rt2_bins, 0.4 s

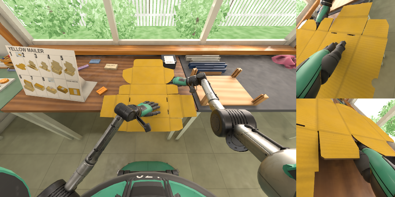R 644 -183 750, 14 25 -96, 47 84 28, 30, tips 56 104 75, 27 143 97, 5 153 102, -17 142 101, -40 123 85. L 392 4 776, 1 -1 -100, -74 67 -1, 30, tips 55 -104 74, 27 -143 97, 5 -154 101, -18 -145 98, -40 -123 85. Base. Head 0 45. Camera 129 0 1300, 62 0 -79, -1 -100 0

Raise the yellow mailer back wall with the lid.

0 123 133 141 140 150 128 176 129 128 127 128 128 128 127 128 127 128 128 128 128 128 128 128 128 108 128 128 128 175 128 128 128 128 128 128 127 126 126 128 128 128 128 128 128 128 128 128 128 128
